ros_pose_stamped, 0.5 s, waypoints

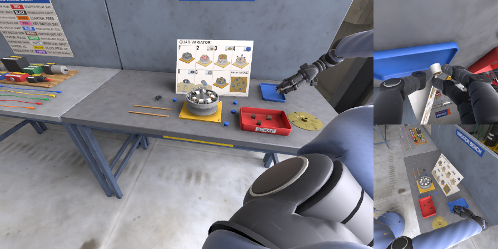R 374 -1017 59, 51 60 -62, -57 77 27, 6, tips 0 -17 176, 15 20 179, -15 3 175. Base. Head -43 39. Camera 114 -68 484, 57 -53 -63, -68 -73 0
pose: {position: {x: 0.3738, y: -1.0171, z: 0.0587}, orientation: {x: -0.226, y: 0.870, z: 0.251, w: 0.359}}
gripper: {position: 0.0062}
thumb: {thumb_x: 0.0000, thumb_y: -0.0174, thumb_z: 0.1760}
index: {index_x: 0.0152, index_y: 0.0197, index_z: 0.1791}
middle: {middle_x: -0.0152, middle_y: 0.0029, middle_z: 0.1749}
base: {forward: 0.0000, left: 0.0000, turn_left: 0.000}
head: {pan: -0.748, tilt: 0.678}

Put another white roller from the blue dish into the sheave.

pose: {position: {x: 0.3778, y: -1.0053, z: 0.0687}, orientation: {x: -0.231, y: 0.883, z: 0.233, w: 0.335}}
gripper: {position: 0.0000}
thumb: {thumb_x: 0.0000, thumb_y: -0.0092, thumb_z: 0.1728}
index: {index_x: 0.0152, index_y: 0.0075, index_z: 0.1750}
middle: {middle_x: -0.0152, middle_y: 0.0025, middle_z: 0.1757}
